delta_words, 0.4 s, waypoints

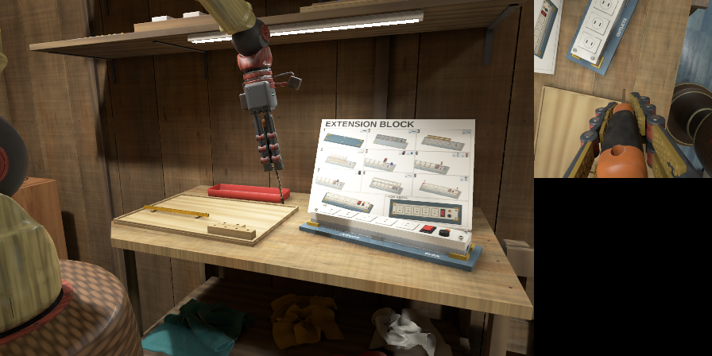R 12 141 829, 16 99 -2, -19 2 -98, 26. Base. Camera 1130, 0 21 98, 100 2 0

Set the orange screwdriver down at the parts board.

R left 127 down 27 away 54 tipright 2 close 26 B500500500
